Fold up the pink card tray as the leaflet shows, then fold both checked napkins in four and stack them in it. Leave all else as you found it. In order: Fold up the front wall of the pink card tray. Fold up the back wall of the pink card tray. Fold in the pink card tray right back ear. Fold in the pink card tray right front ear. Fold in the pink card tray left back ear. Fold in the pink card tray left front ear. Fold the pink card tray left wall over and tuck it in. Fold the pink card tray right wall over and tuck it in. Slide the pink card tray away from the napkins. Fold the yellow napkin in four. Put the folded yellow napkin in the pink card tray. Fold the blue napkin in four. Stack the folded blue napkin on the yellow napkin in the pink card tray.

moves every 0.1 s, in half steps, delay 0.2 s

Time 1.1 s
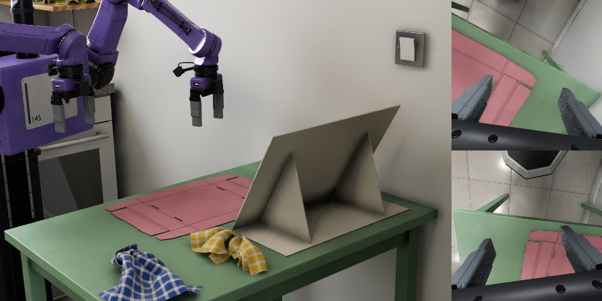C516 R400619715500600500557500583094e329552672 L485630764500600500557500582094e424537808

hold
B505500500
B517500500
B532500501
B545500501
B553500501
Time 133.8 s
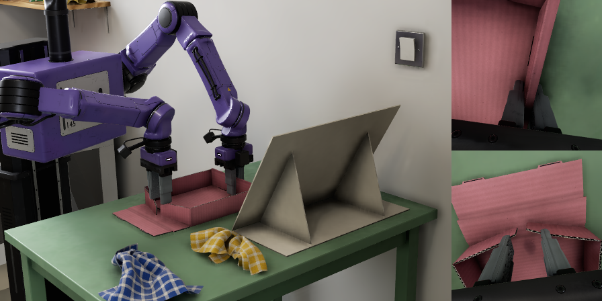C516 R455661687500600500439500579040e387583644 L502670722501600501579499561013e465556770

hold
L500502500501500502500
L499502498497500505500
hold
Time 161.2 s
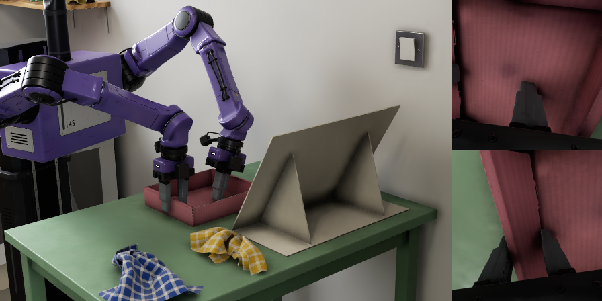C516 R463668688493600495578509562041e400576656 L490670711474594478575534557000e477563779

hold
R503508497501500502497
hold
hold
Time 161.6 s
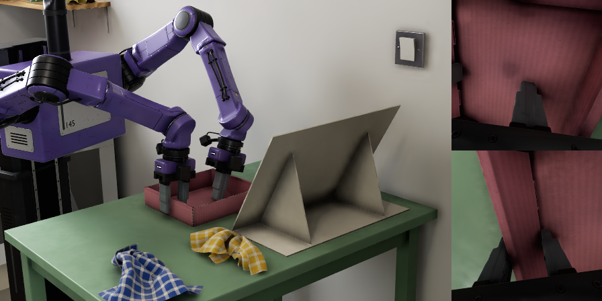C516 R463668688492599493578511562042e401576657 L490670711474594478575534557000e477563779

hold
R501506496499500503494
R500506494497500503490
R497506492
R500506494499500503490
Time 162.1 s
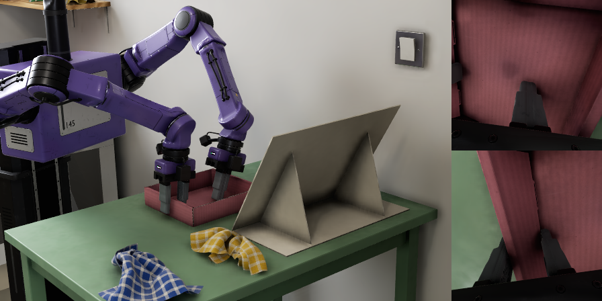C516 R462669688491599492577512562038e401576658 L490670711474594479575534557000e477563779

R500506494499500504490
R501506496497500505490
R501506496496500506490
R501506496496500506490
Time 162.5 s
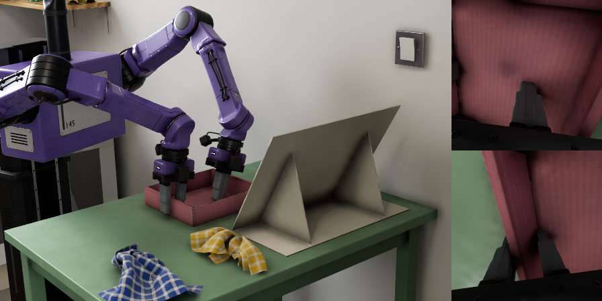C516 R462669687491599492577512562032e401576657 L490670711474594479575534557000e477563779

R503506495496500506490
R501506496499500503500
R501506496502500499500
R501504496505500496500
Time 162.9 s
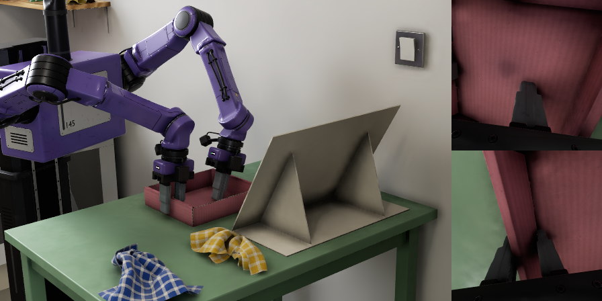C516 R462668687491599492577512562030e401576657 L490670711474594479575534557000e477563779

R501504496508500493490
R501504496509500491490
R501504496509500491490e475510475
R501504496508500491490
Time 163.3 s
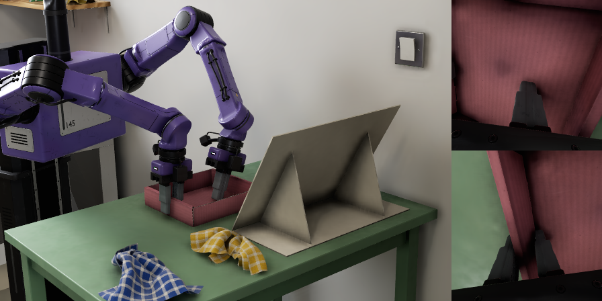C516 R461668687496600496578505563023e397576654 L490670711474594479575534557000e477563779

R501506496506500494490
R503506497505500496491
R503506497502500499493
R503506497500500500493
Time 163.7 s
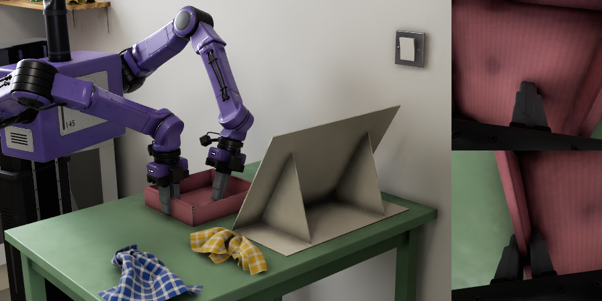C516 R461668687503600502578497563014e393577650 L490670711474594479575534557000e477563779

R503506497501500502493
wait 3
R503506497494500508500
R503506497490500514500
R503508495484500520500
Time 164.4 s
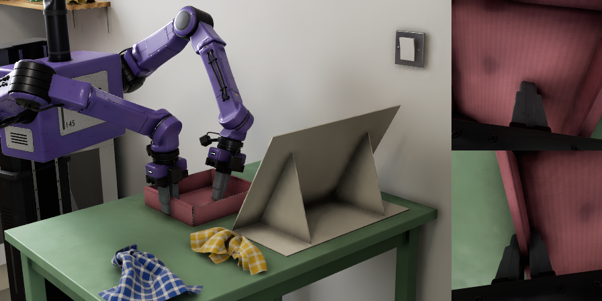C516 R461668687502600501578497563014e394577650 L490670711474594479575534557000e477563779

R501508496482500523500
R501508496482500523500
R503506495487500517500
R505504496494500508500
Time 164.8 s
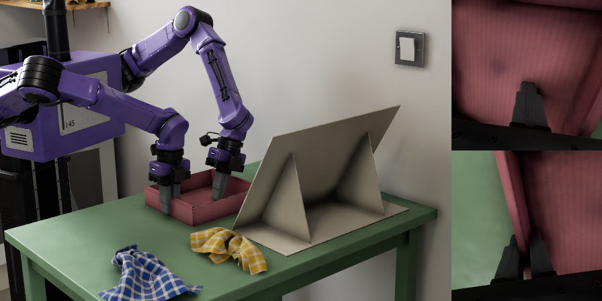C516 R460668686492600494578510562015e399575655 L490670711474594479575534557000e477563779

R506502498500500500500e496504495
R506500500504500494500
R506498500508500491500
R506498500508500491500
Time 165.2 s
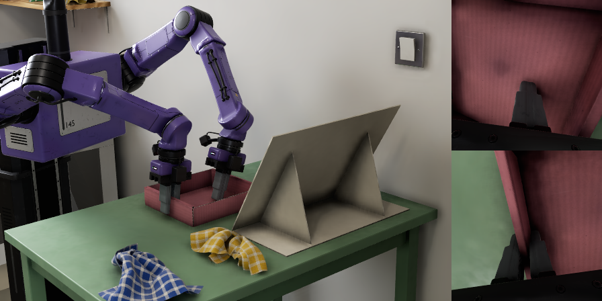C516 R460668686492600494578510562014e399576655 L490670711474594479575534557000e477563779

R506498500509500491500
R506498500508500491500
R506498500508502491500
hold
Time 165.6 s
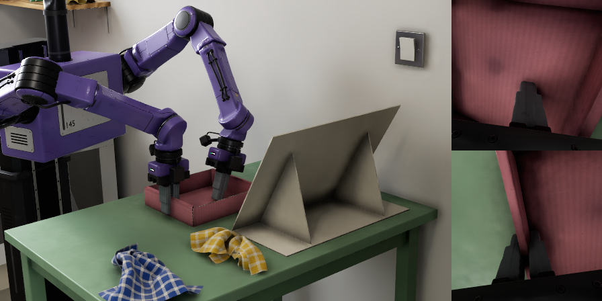C516 R461668687499600499578502563013e395576652 L490670711474594479575534557000e477563779

R506498498503500497500
hold
hold
hold
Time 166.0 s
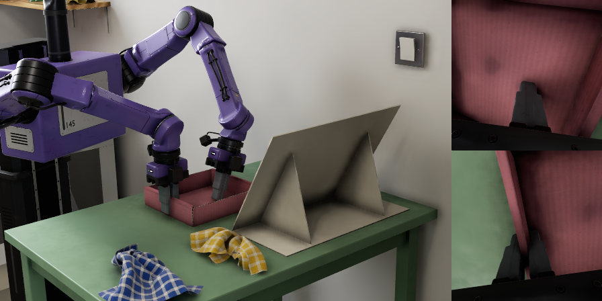C516 R461668687501600501578499563013e394576651 L490670711474594479575534557000e477563779

R503498497499500503500
R503498497496500506500
R501498496494500508500
R501498496494500508500
R501498496494500508500
R501498496
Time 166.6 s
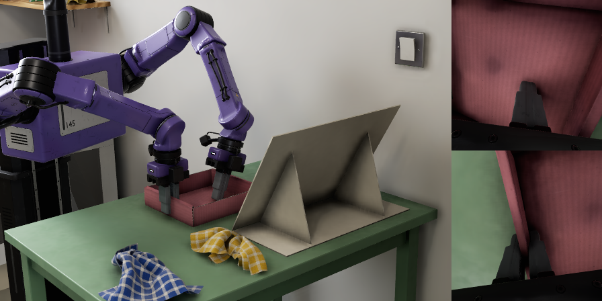C516 R461668687498600498578502563013e396576653 L490670711474594479575534557000e477563779

R501498496496500506500
hold
L496526499
hold
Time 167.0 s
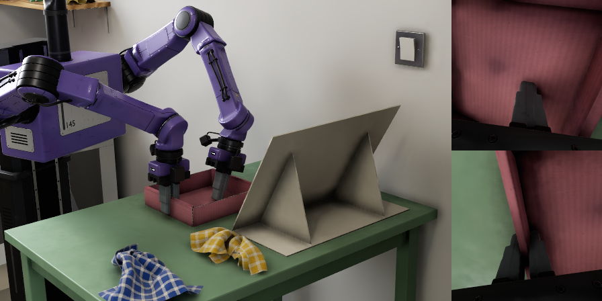C516 R460668686495600496578506562013e397575654 L490670711473594479575534557000e477563779

hold
R503502497500500500505
R503504497
R503508497
R504512499
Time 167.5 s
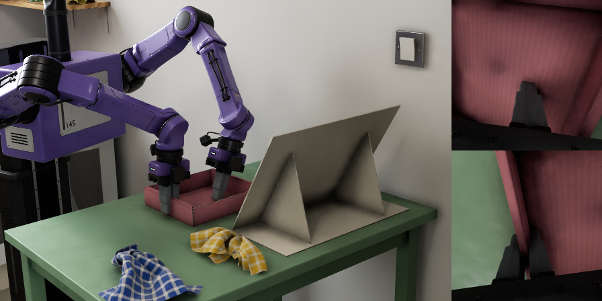C516 R460668686495600496578506563014e397575654 L490670711473594479575534557000e477563779

R504516499500500500500
R504518499502500499500e503514495
R504522499
R504524499 L495528497
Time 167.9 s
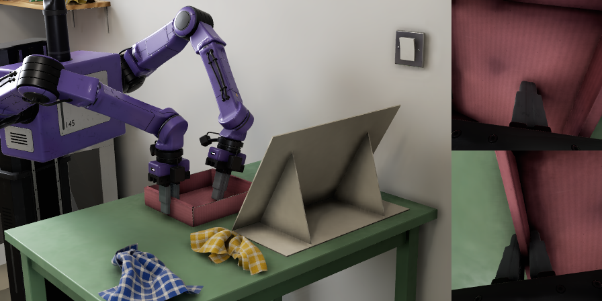C516 R460668686496600496578505563014e397576654 L490670711474594478575534557000e478563779

hold
hold
hold
hold
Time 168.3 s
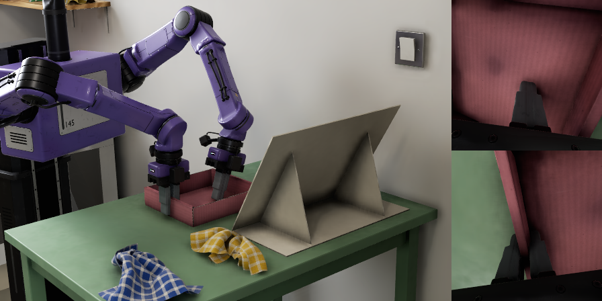C516 R461669686497600497578504563014e397576653 L490670711474594479575534557000e478563779

R504510499503500501490
R506502500504500499514
R506498500505500496500
R506494500
R504486499503500497500
R504476499503500497500 L496526499
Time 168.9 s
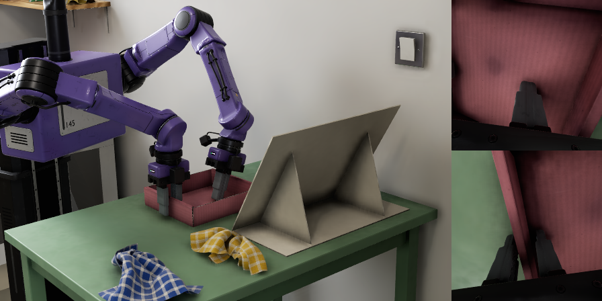C516 R461669687499600499578502563028e396576652 L490670711473594479575534557000e477563779

R503462497e481486494
R503452497e480482496
R503456497
R501466497501500502503
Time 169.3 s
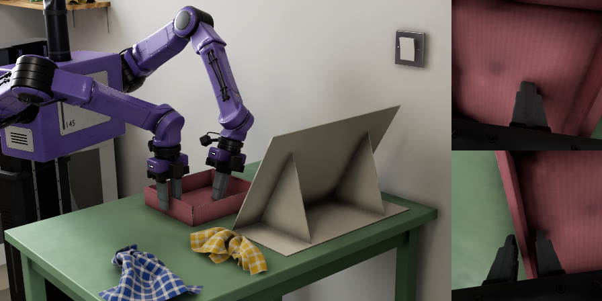C516 R461663687501600500578499563028e393574651 L490670711473594479575534557000e477563779

R501462497
R499454496503496501500
R493456492502484499500
R485468486500470500500e471498482
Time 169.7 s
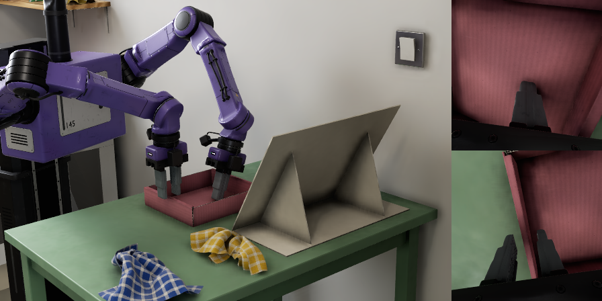C516 R461655687501600500578500563031e390570652 L490670711473594479575534557000e477563779

R477482482500460500500
R475490481501456502503
R473492482501456502500
R473492482500456500500
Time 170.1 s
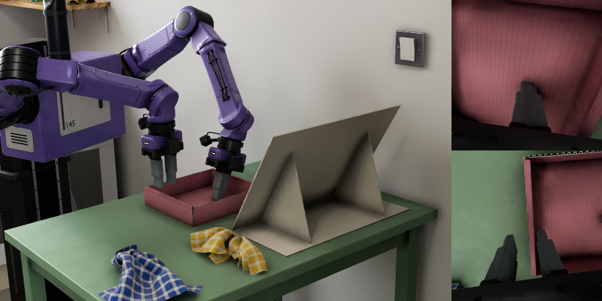C516 R457649685501600501565499576032e385570648 L490670711473594479575534557000e477563779

R475492481498454501500e468514479
R475492481498454501500e468516479
R473494482501454502500e468516481
R473492484501456502503e466514482
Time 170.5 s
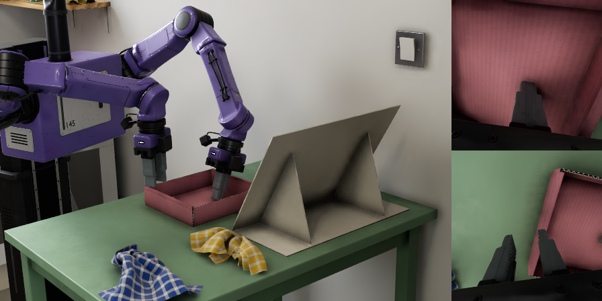C516 R452647682501600500542499591034e379572645 L490670711473594479575534557000e477563779

R473494482501456502500
R473492482500454500500
R473492482500454500500
R473492482500454500500
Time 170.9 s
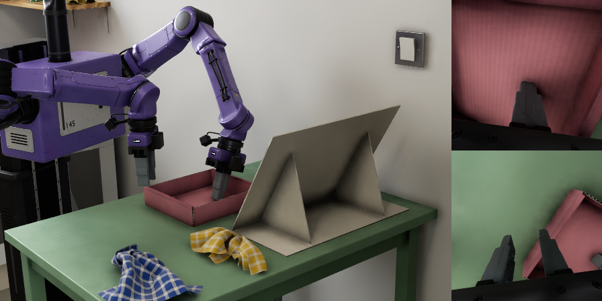C516 R447646679501600501515499599037e372575641 L490670711473594479575534557000e477563779

R473494482499454503500
R473494482499454503503e468516487
R473492484501456502500e466520486
R473492484500456500500
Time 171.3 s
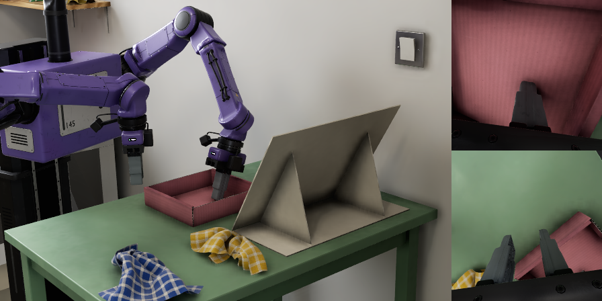C516 R441644677501600500486500599037e366577639 L490670711473594479575534557000e477563779

R473492482500456500500
R475492481500454500500
R475492481501454502500
R475492481501456502504
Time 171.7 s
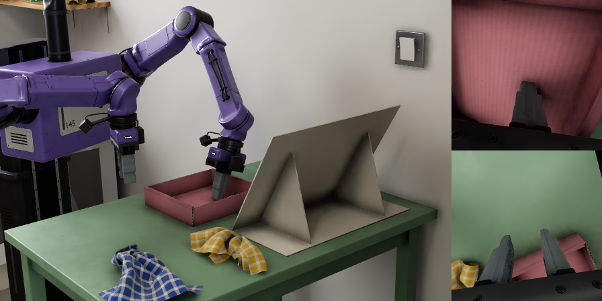C516 R436642674501600500460500592040e359580637 L490670711473594479575534557000e477563779

R473492482498456501500
R473492482498454501505
R473492484500454500500e467520496
R475494483501458502500e469520496
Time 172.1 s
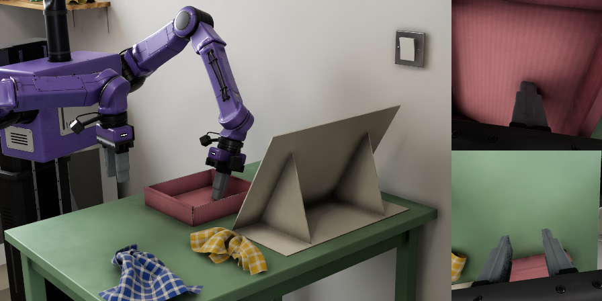C516 R430640671501600500436501577045e353582636 L490670711473594479575534557000e477563779

R483496487501468502500
R490498489501480502500
R497500492500490500500
hold
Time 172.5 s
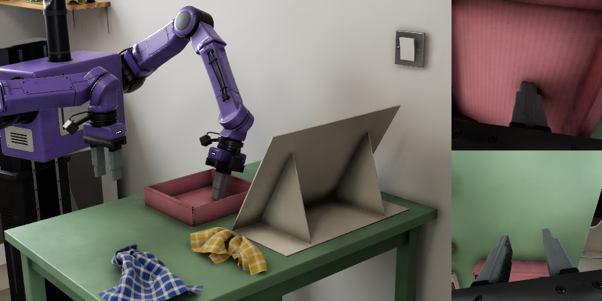C516 R426638669501600501420500559045e349585636 L490670711473594479575534557000e477563779

hold
hold
L496522499
L496516499
L496510499
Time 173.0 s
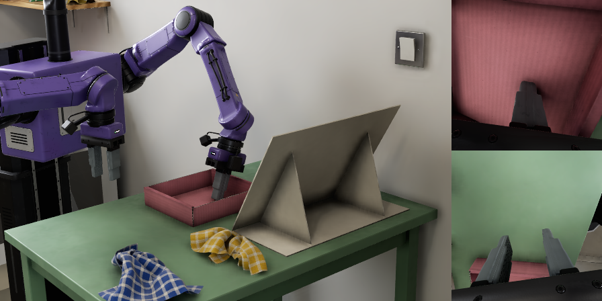C516 R425638669501600500418501557045e348585636 L490670711473594479575534557000e477563779

L496508499
L497508503
L501508510
L509508522
L521508537
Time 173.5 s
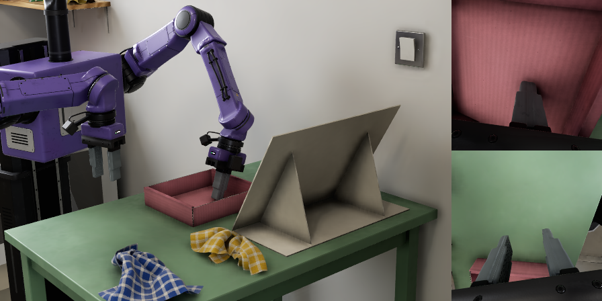C516 R426638668501600501418500557045e348585636 L490670711473594479575534557000e477562779

L530506551
L537506561
L542506568502502499500
L546506573
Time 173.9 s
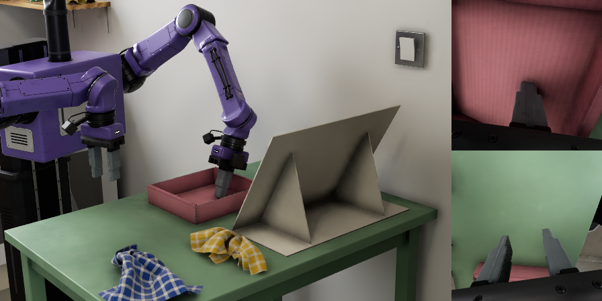C516 R426638668501600501418500557045e348585636 L493670717473594479575535557000e479562785

L549506577502504499500
L549506577
L549506577
L546506575
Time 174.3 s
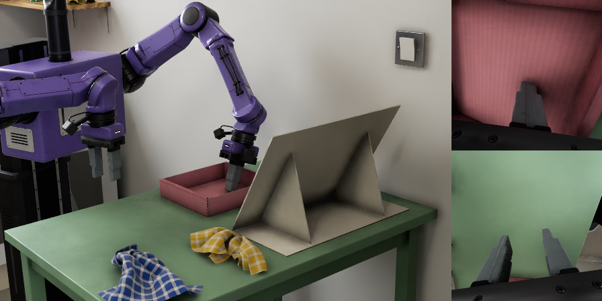C516 R426638668501600501418500557045e348585636 L501670729473594479575534556000e482561794

L543506572503502501500
L542506568
L536506558502502499500
L528506547
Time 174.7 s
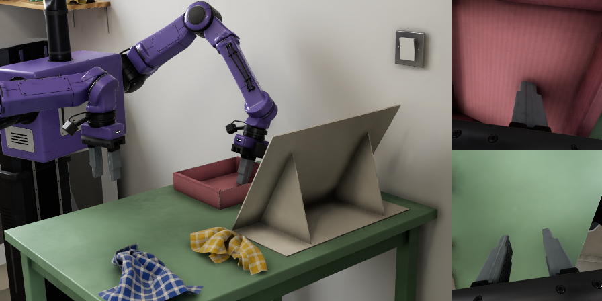C516 R426638668501600501418500557045e348585636 L509670743472594479576535555000e484562802

L519504532
hold
hold
hold
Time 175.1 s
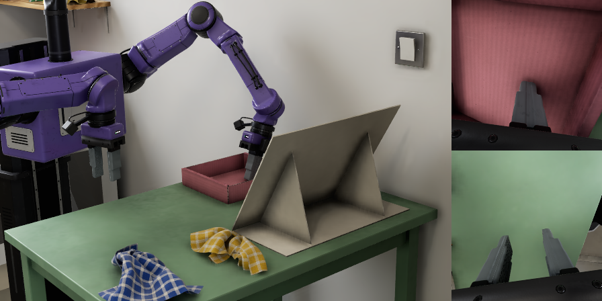C516 R426638668501600501418500557045e348585636 L513670749472594479576535555000e485563805

hold
L501496502
L501490504
L501470502
L500452500
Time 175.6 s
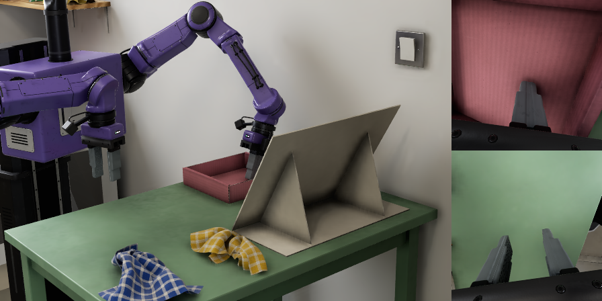C516 R426639668501600501418500557045e348585636 L513669749472594480576534555000e484562805

L499438498500502500500
L497440492500506500510
L496454476501516496507
L494470456501526491500
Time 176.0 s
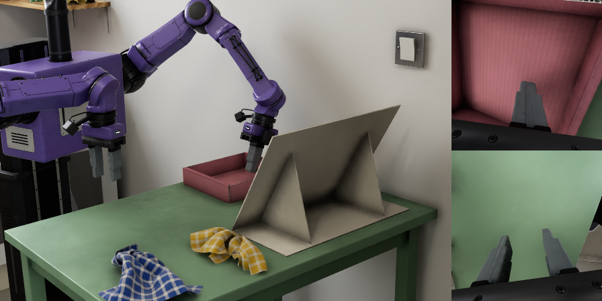C516 R426639668501600501418500557045e348585636 L513661749472594480577534554000e481558807

L492484439501536489506
L490490432501540489511
L491492429500542487500
L491494429500544487504
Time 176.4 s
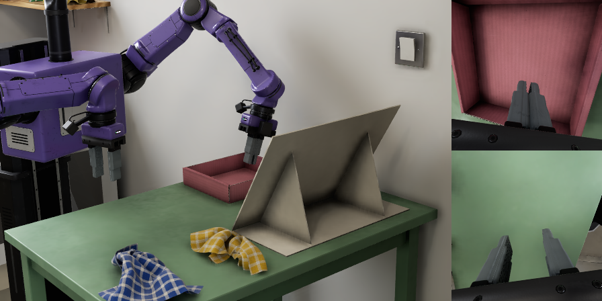C516 R426639668501600501418500557045e348585636 L512656741474595485586530541015e480557800

L491494429500544487500
L489494430500542487506
L489492430499542485500
L491492429499542485505
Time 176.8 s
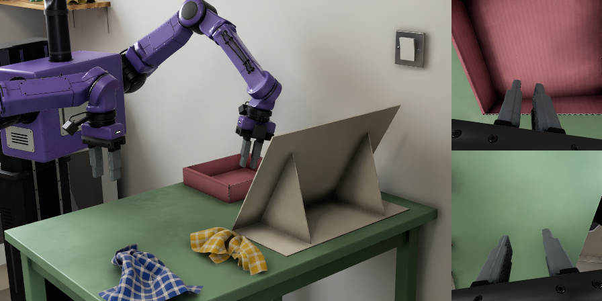C516 R426639668501600501418500557045e348585636 L511655729478597492596523516025e479559790

L491492429500542487500
L491492429500542487504
L491494427500542487500
L492494427497544486505
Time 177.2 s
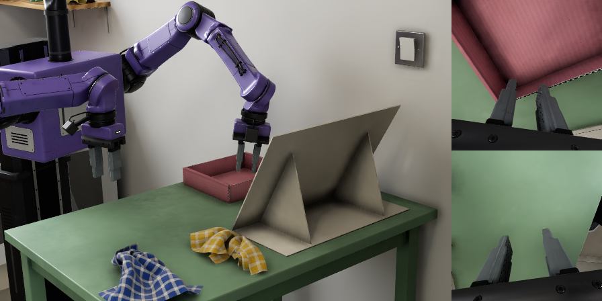C516 R426639668501600501418500557045e348585636 L509653715485599498598514488034e477562780

L493494429499542485500
L491492429499542485505
L492492431500540487500
L492492433498538488500
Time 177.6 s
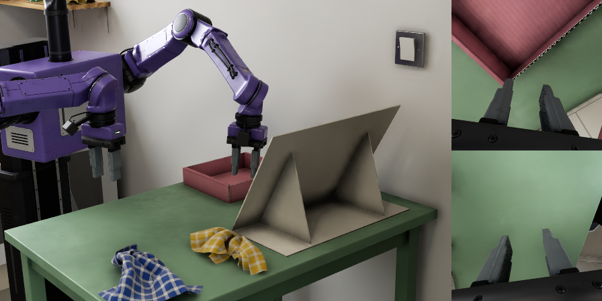C516 R426639668501600501418500557045e348585636 L508652703492600500594507465044e475566771

L494494449499530492500
L496496468500520494500
hold
L501500496
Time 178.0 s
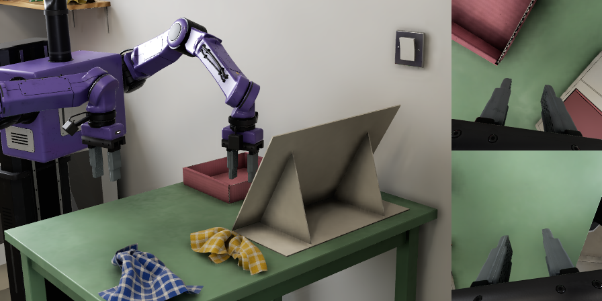C516 R426639668501600501418500557045e348585636 L507651693499600501584502446044e472571764

hold
hold
B500500499
B500500491
B500500475
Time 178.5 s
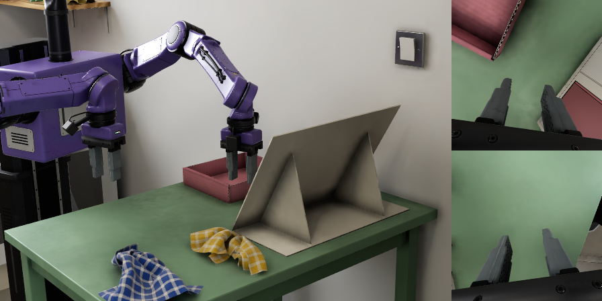C516 R426639668501600501418500557045e348585636 L507651692500600501583501444044e472571763

L497498497 B500500457
R495500497 B500500444
B500500436
L497500499 B500500434
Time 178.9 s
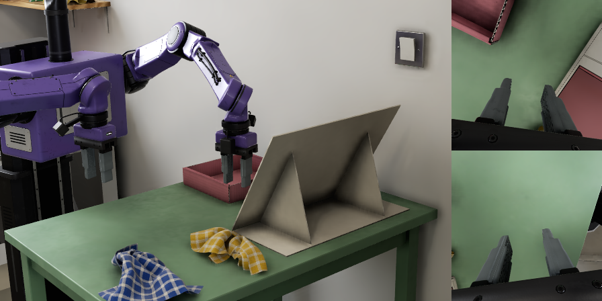C516 R417639664501600500423500564045e333585639 L500651680500600501578501437044e471571752

B500500438
B500500447
B500500460
R503500501 L503500501 B500500477
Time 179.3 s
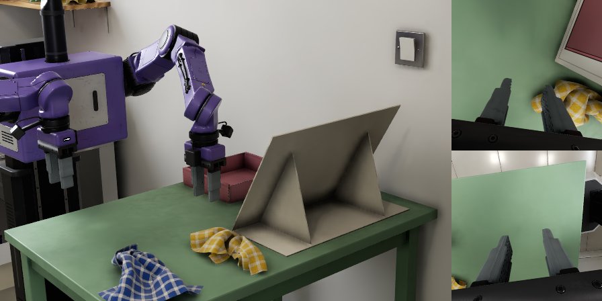C516 R396639658501600500437500578045e310585649 L480651657500600501564501423044e466571735

L503500503
R505500503 L506500504
hold
hold
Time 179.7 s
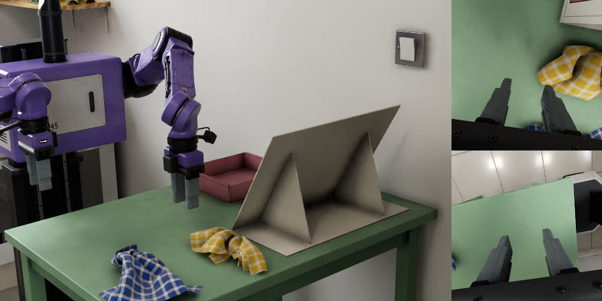C516 R390639657501600500442500581045e306585652 L474651651500600501559501420044e465571731

hold
hold
hold
hold
